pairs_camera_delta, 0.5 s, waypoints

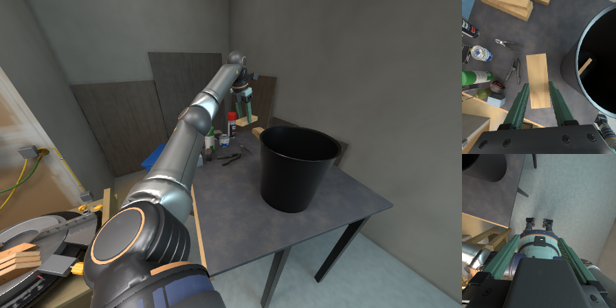R 196 -1 67, 0 85 53, 54 45 -72, 80. L 63 -157 689, 19 70 69, 72 38 -59, 39. Camera 552, 0 -85 -53

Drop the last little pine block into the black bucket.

R: position x=+0 y=+0 z=+0 | L: position x=+86 y=-11 z=-84 rotation rx=+0.0 ry=-0.1 rz=+0.1 grip=-39
